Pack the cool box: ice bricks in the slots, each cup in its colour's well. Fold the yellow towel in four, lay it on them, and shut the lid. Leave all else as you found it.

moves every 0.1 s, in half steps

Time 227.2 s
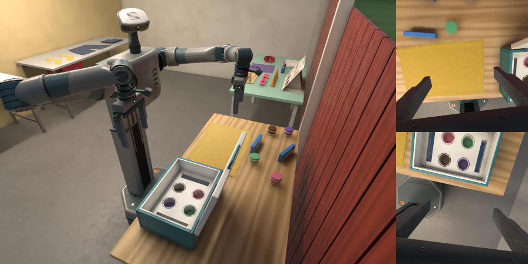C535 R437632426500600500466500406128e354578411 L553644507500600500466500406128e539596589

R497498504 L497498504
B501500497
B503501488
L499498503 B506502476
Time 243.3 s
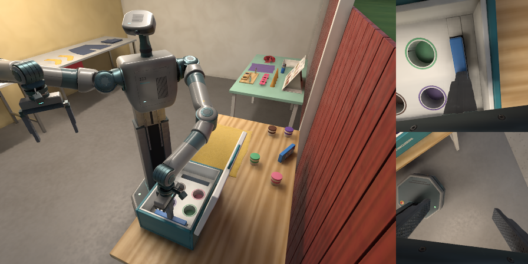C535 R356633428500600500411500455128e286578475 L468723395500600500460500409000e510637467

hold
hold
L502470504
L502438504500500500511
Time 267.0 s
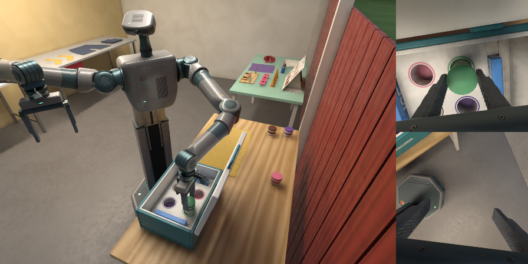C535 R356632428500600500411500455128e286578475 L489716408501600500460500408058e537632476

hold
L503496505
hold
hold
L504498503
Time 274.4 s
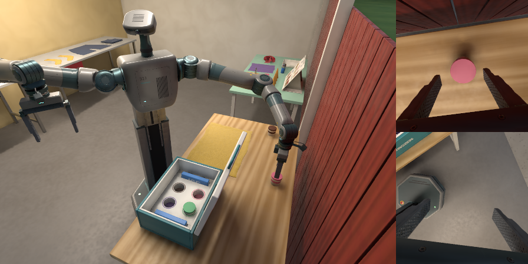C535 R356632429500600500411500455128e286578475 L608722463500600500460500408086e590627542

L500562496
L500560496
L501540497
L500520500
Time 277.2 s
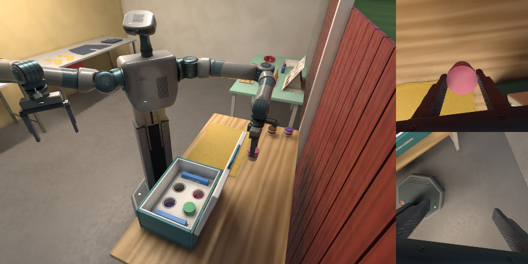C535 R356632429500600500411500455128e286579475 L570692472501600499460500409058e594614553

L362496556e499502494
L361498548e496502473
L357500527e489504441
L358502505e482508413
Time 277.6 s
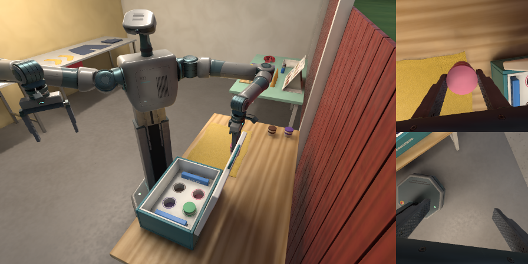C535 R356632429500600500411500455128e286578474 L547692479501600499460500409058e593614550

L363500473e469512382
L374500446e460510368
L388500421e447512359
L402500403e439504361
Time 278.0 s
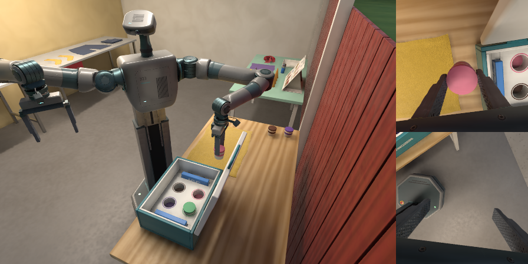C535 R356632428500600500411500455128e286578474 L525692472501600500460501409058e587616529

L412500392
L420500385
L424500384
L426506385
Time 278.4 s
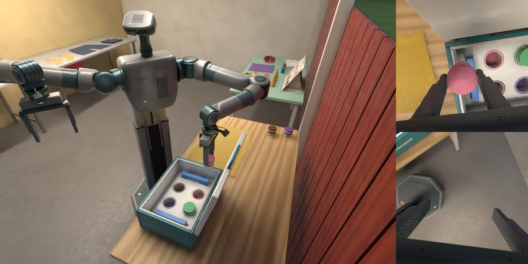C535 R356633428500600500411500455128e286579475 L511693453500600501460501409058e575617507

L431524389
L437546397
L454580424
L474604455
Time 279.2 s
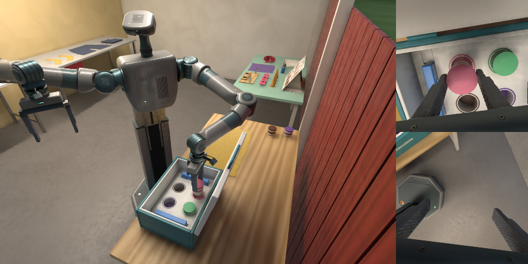C535 R356632428500600500411500455128e286578475 L499714432500600500460500409058e559631490

hold
hold
hold
hold
hold
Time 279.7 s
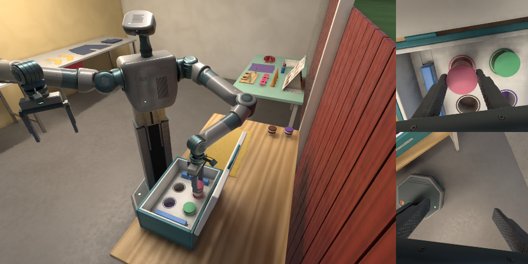C535 R356632428500600500411500455128e286579475 L499716432500600500459500409058e559632491

hold
L502498504
hold
L504498503
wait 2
L501504502
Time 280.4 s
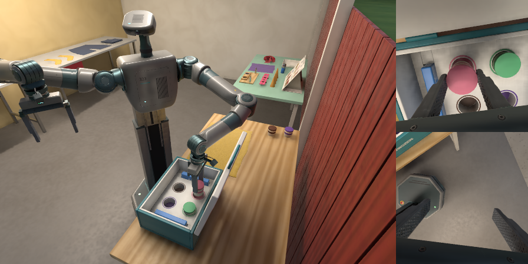C535 R356632428500600500411500455128e286579475 L499716432500600500459500409058e559632491

L502514499
L502526499
L502532499
L501536502
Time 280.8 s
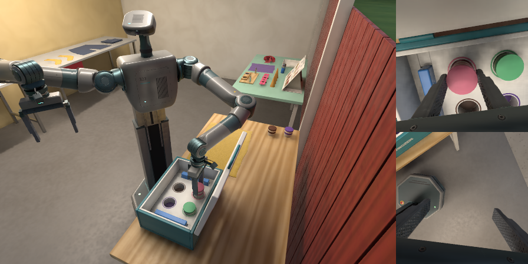C535 R356632428500600500411500455128e286579475 L499720432500600500459500409058e558634491

L501538502
L501536502
L500532504
L502522504
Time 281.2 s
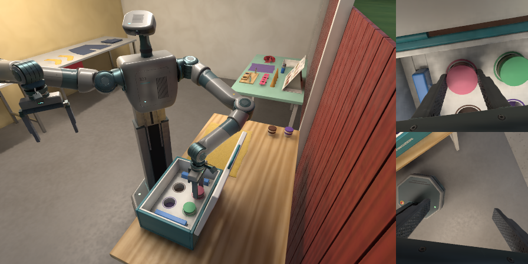C535 R356632428500600500411500455128e286579475 L499727432500600500459500409058e557637491

hold
hold
hold
L499498503498500501515
hold
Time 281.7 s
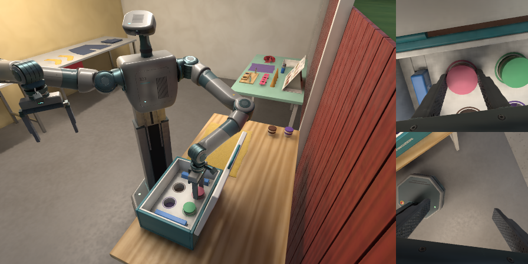C535 R356632428500600500411500455128e286579475 L499728432500600500459500409070e557638491

hold
hold
L502494504
L502470504
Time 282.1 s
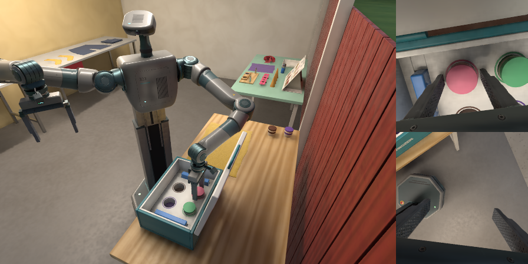C535 R356632428500600500411500455128e286578475 L499727432500600499459499409073e557638491

L501440502
L501404502
L503384505e514428493
L516380519
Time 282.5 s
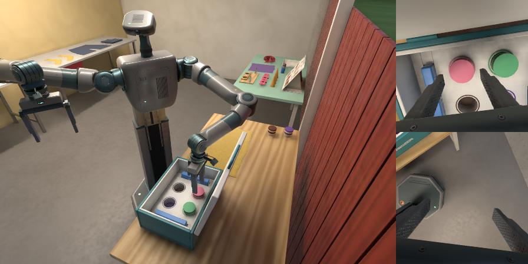C535 R356632428500600500411500455128e286579475 L499712432500600499460499409073e559631491

L533396540502500499500
L558434565
L577468585
L590494599
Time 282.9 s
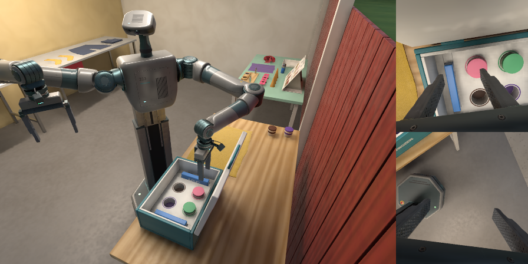C535 R356633428500600500411500455128e286578475 L509701442500600499460499409073e568622499

L594504606
L594506606
L593506604500500500503
L593506604
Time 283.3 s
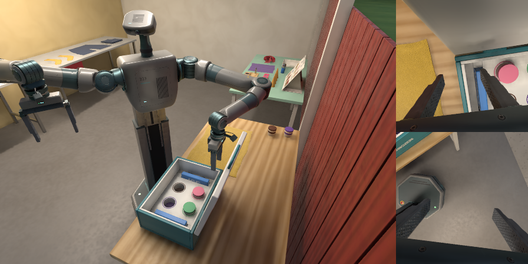C535 R356632429500600500411500455128e286579475 L525702460500600499459499409073e582622518

L593506604e558488628
L594506603
L594504603502500499504
L594506603
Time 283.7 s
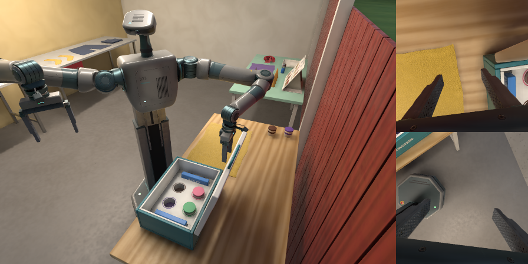C535 R356632429500600500411500455128e286579475 L540703477500600499459499409077e591620541

L594506606
L594506606
L593506604
L594506603
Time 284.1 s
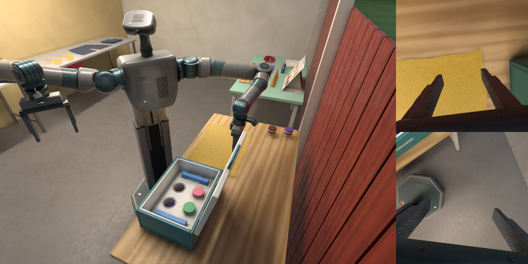C535 R356632429500600500411500455128e286579474 L556705494500600499459499409077e594619565

L594506603502500499503
L594504603
L593504604500500500504
L592504602
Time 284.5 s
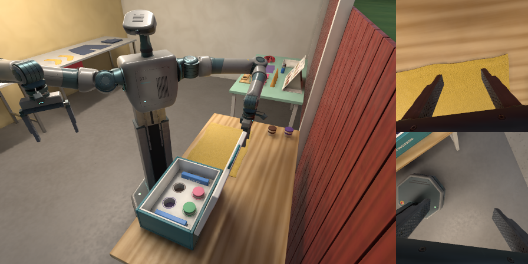C535 R356632429500600500411500455128e286579474 L572706511500600499459499409077e593616588

L593506604500498500505
L593506604
L594506603
L592506602
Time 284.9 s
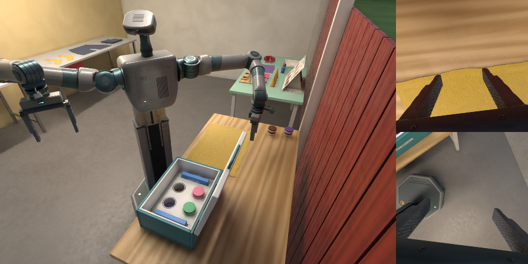C535 R356632429500600500411500455128e286579474 L588707528500600499460499408082e587613608

L592504602
Re503500496 L592504602e464490573
L593504604501500497503
L593506604
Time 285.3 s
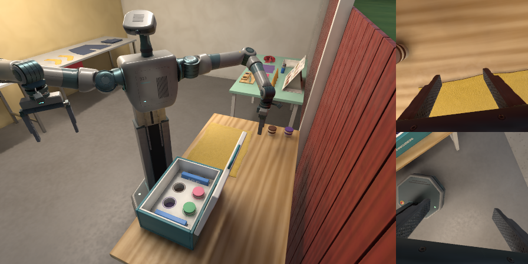C535 R356632429500600500411500455128e286579474 L603708545500600499460499408085e581611621

L593506604
L592506602
L592504602
L592506602e486500527
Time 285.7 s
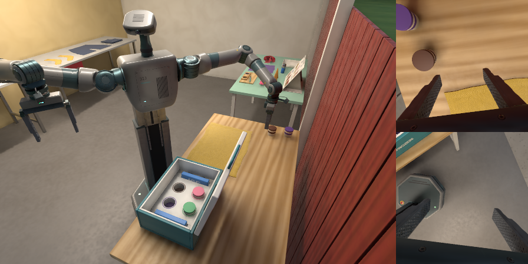C535 R356632429500600500411500455128e286579474 L619709563500600499460499408085e577609628

L591510600500500500503e488504517
L584526595
L574544584
L550558558
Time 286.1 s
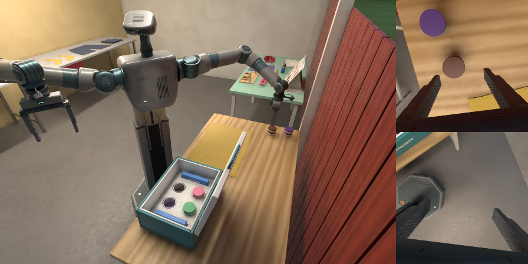C535 R356632429500600500411500455128e286579474 L633715578499600499460499408088e576610629

L526560530
L507544510
hold
L496504502501500497500
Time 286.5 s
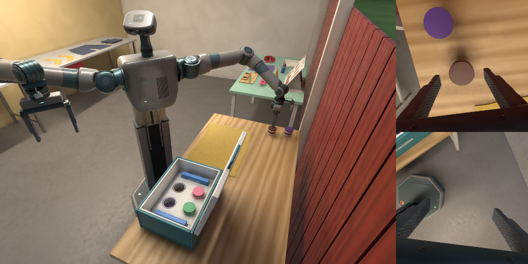C535 R357632429500600500411500455128e286579474 L635722580499600499460499408088e578611626

hold
hold
hold
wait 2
L497498499
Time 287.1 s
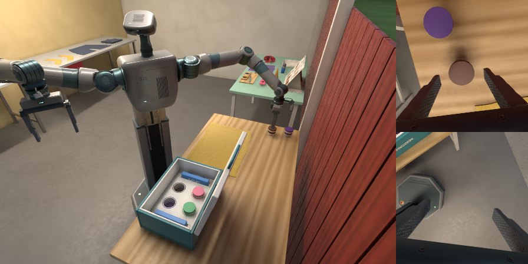C535 R357632429500600500411500455128e286579474 L635722580500600500460500408088e578610626

L496498497
hold
hold
hold
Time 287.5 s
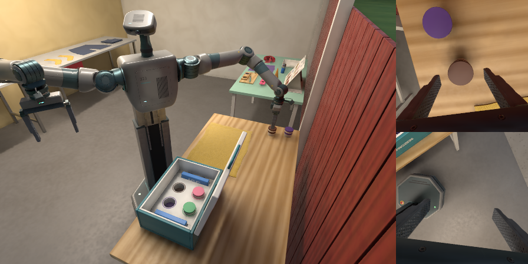C535 R357632429500600500411500455128e286579474 L635722580500600500460500408088e578610626

L497520504
L498542505500500500488
L499558507
L500556504
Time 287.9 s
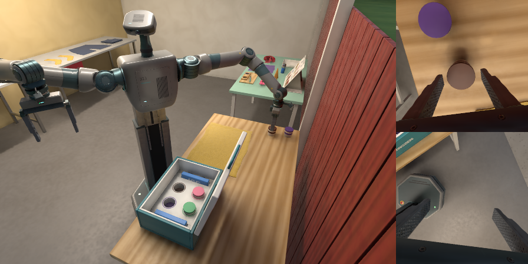C535 R356632429500600500411500455128e286579474 L635729580500600500460500408076e580611623

L498538505
L497518504
hold
L498498501500500500494
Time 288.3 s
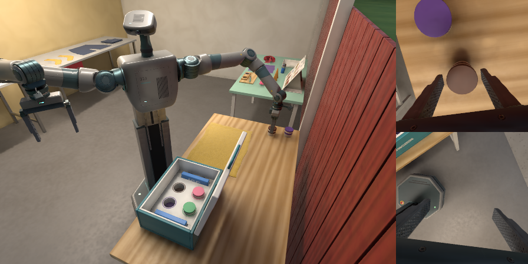C535 R357632429500600500411500455128e286579474 L635732581500600500460500408076e581612621

L498500501
hold
hold
hold
hold
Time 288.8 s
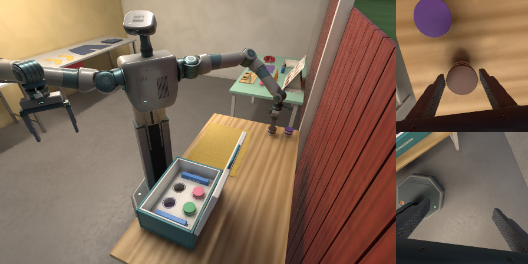C535 R357632429500600500411500455128e286579474 L635733581500600500460500408070e581612620

hold
hold
L498498501500500500460
L498498501500500500460
L498498501500500500460
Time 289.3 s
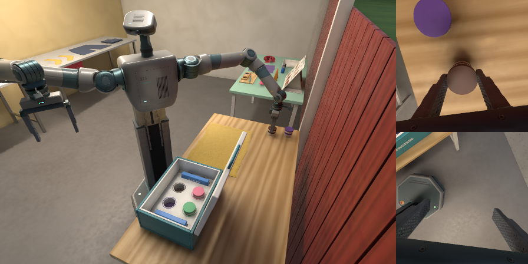C535 R357632429500600500411500455128e286579474 L635733581500600500460500408058e581612620

L498498501500500500490
L498482501500500500490
L498454501500500500490
L497418499
L493388499e467484556
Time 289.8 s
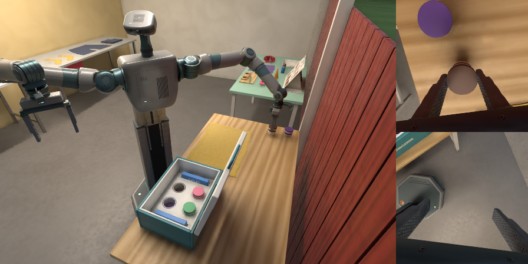C535 R357632429500600500411500455128e286579474 L635727580500600500460500408058e579611624

L477378485e466488559
L453384467
L426410445
L405442428
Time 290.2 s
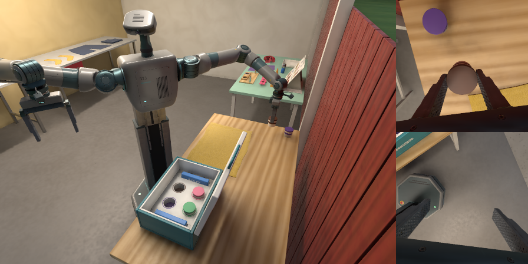C535 R356632429500600500411500455128e286579474 L629708576500600500460500408058e573609632

L394466418
L387478415e502500499
L386482415e508506489
L386484415e514508482
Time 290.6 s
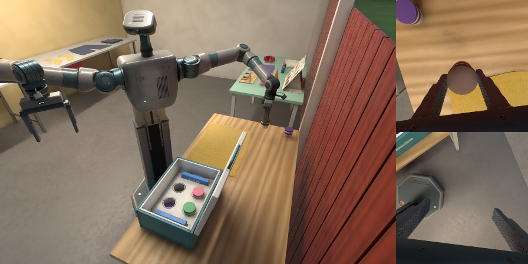C535 R356632429500600500411500455128e286579474 L611703562500600500460501408058e573608633

L387484413e521506470
L387486413e527506460
L387486413e532508451
L387486415
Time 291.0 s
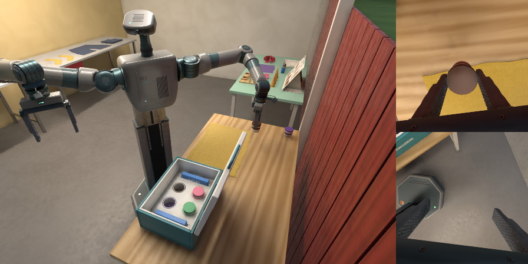C535 R356632429500600500411500455128e286579474 L592701547501600500460500408058e577609627

L386484415
L386484415
L386484415
L387484415
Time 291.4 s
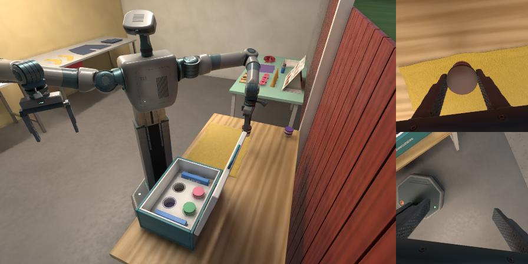C535 R356632429500600500411500455128e286579474 L573699532500600500460500408058e585611614

L387484415
L387484415
L386486415e538514353
L386486417
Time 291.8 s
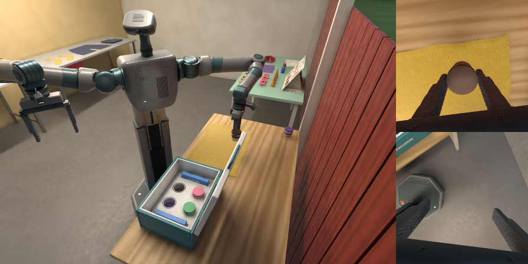C535 R356632429500600500411500455128e286579474 L555697518500600500460500408058e592615592

L387484415
L387484415
L389486414e495514320
L389488414e484508321
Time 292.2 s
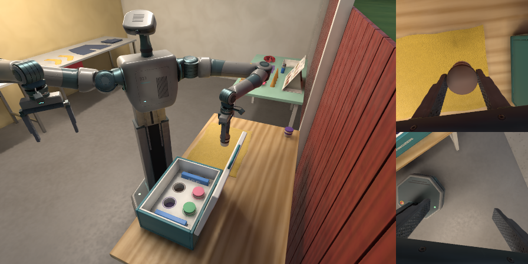C535 R356632429500600500411500455128e286579474 L536694503500600500460500408058e594617563

L391488413
L390490411
L392490410
L394492409
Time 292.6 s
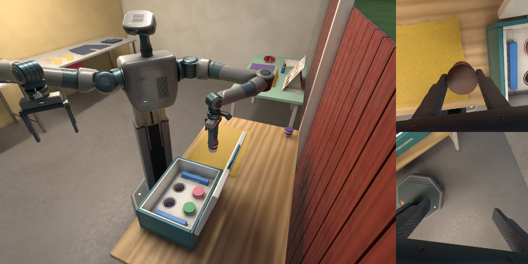C535 R356632428500600500411500455128e286579474 L518693487500600501460501408058e588619533

L396494408e430506352
L396494406
L396496406
L398496405
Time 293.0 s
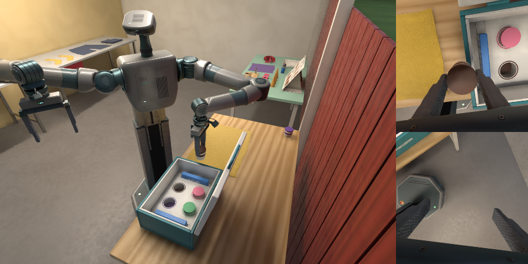C535 R356632428500600500411500455128e286579474 L500692471500600501460501408058e576620508

L400500404
L402502403
L405514404
L409532409
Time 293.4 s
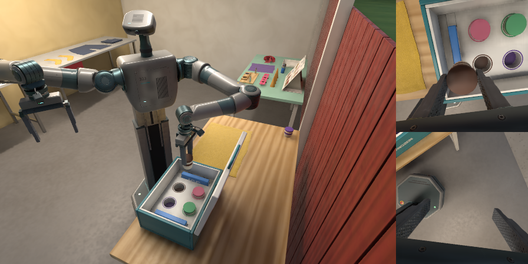C535 R356633428500600500411500455128e286579474 L483693454500600501460501408058e560621490

L427562427e418538440
L450596453e441556466
L477608476
L494600492
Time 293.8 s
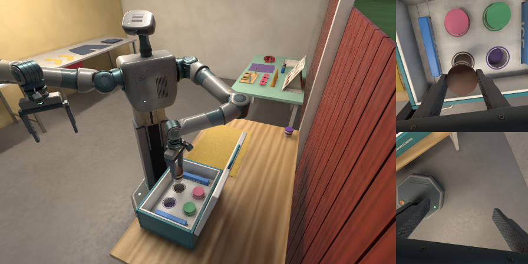C535 R356633428500600500411500455128e286579474 L473706444500600501460501408058e548629482

L502572499
hold
L502514504
hold
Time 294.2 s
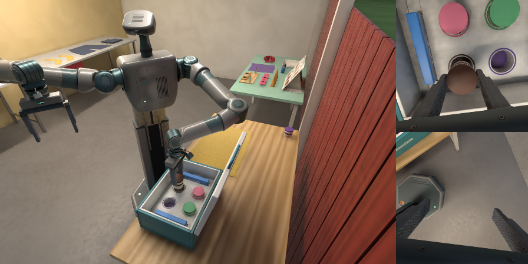C535 R356632429500600500411500455128e286579474 L473716443500600500460500408058e547635483

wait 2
L502498504
hold
L502498504
L503498505
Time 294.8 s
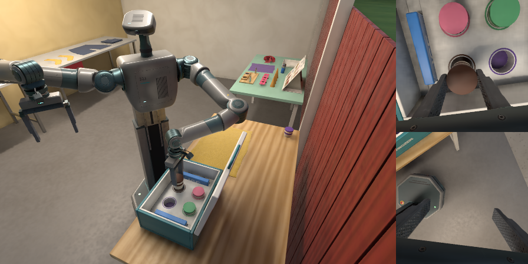C535 R356633428500600500411500455128e286579474 L473716443500600500460500408058e547635483

hold
hold
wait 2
L503506501
L504514498499500498500
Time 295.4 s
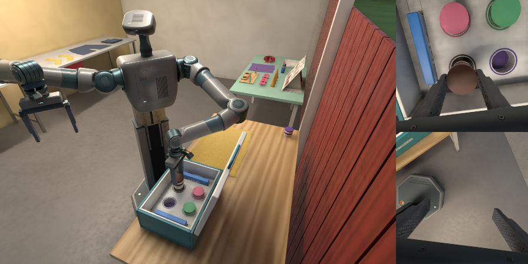C535 R356632428500600500411500455128e286579474 L473716444500600500460500408058e548635483

L504524498
L502532499
L503538501
L501540502
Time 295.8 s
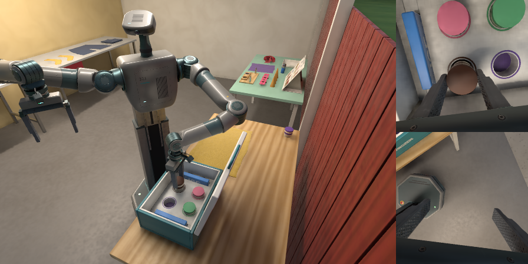C535 R356633428500600500411500455128e286579474 L473721443501600500460500408058e547638483

L502536504
L502532504
L502522504
hold
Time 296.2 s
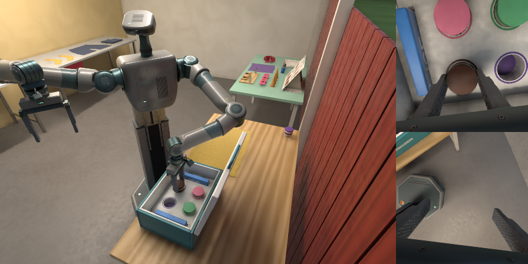C535 R356632428500600500411500455128e286579474 L474727443501600500460500408058e546642484

L501502502
hold
hold
L501498502500500500515
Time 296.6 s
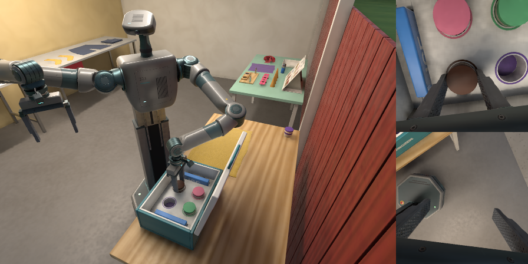C535 R356632428500600500411500455128e286579474 L474728443501600500460500408059e546642484

hold
hold
hold
L499482503
L499456503
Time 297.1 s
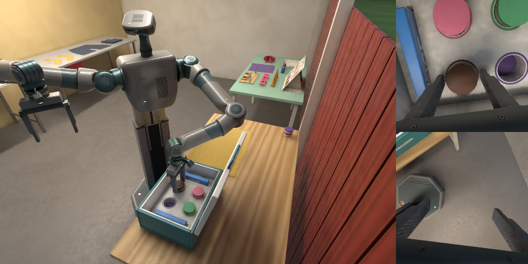C535 R356633428500600500411500455128e286579474 L474727443501600500460500408073e546642484

L501420502
L502388504
L512378512
L533386526500498500500
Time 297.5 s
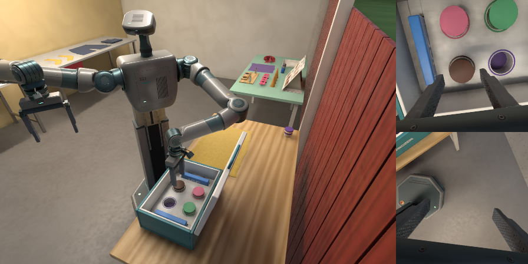C535 R356633428500600500411500455128e286579474 L474712443501600500460500408073e548632483

L559418545500496500500
L589454564500492500500
L606484577501492502500
L615500582503490501500
